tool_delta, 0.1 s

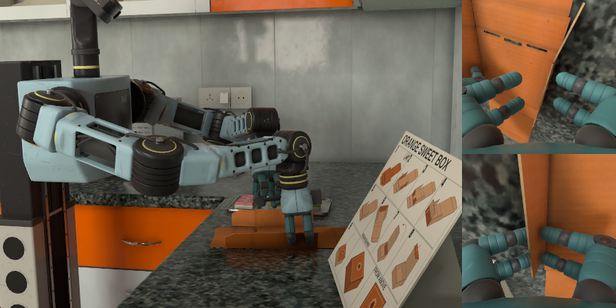R 142 416 1265, 10 99 -1, 8 0 100, 4, tips 19 -11 109, 19 9 109, -19 10 109, -19 -11 109. L 84 375 1435, 5 93 -35, -12 36 93, 36, tips 19 26 111, 19 -26 111, -19 -26 110, -19 27 111. Base. Camera 1283, 0 16 99, 100 2 0

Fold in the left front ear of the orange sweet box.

R500501500499499500496t500504500i500497500m500495500r500503500 L500500500500500500501i500500500m500500500r500501500 B500500500
